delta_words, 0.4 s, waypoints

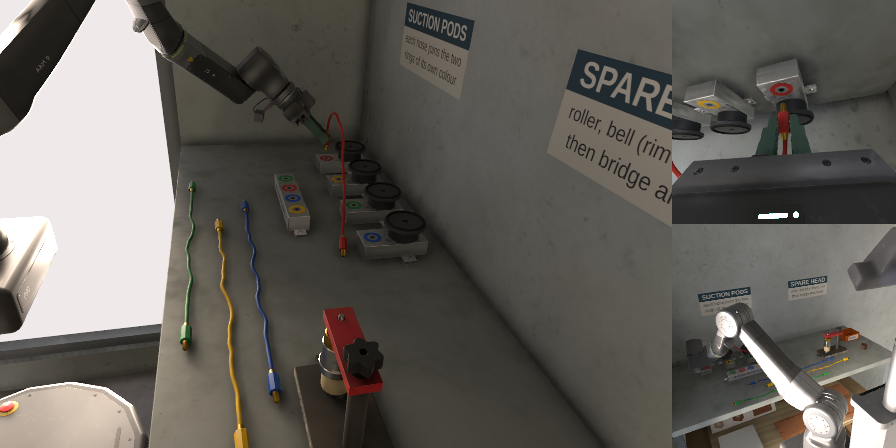R -7 395 1120, 71 71 2, -2 0 100, 14. Base. Camera 483, 3 50 87, 100 -6 0

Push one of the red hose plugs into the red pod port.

R right 1 down 23 tipright 1 close 14 B500500500
